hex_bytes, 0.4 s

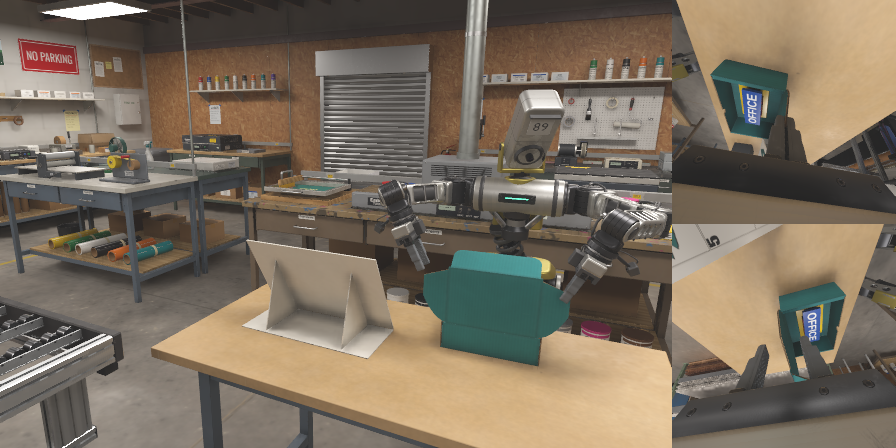R 235 401 1221, 41 89 -19, 42 0 91, 45. L 560 438 1071, -40 90 18, -42 0 -91, 2. Base. Camera 638, 0 23 97, 100 0 0

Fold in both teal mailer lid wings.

8007F79D080281A7DF981800800800800800800FFF800800800
